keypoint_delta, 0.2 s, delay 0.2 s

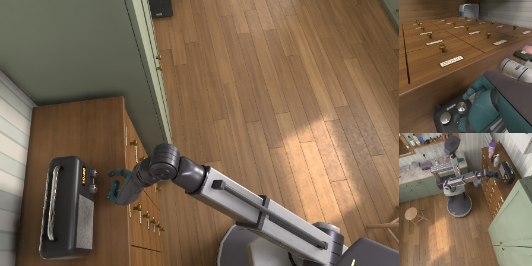R -249 793 203, -86 38 34, -4 61 -79, 16, tips 15 23 122, 16 71 123, 6 36 86, -9 31 78, -18 32 70. Camera 2205, 1 91 42, 100 -1 0

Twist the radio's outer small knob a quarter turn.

R501512505495489497498499494t500498501i500504500m500500500r500500500l500500501
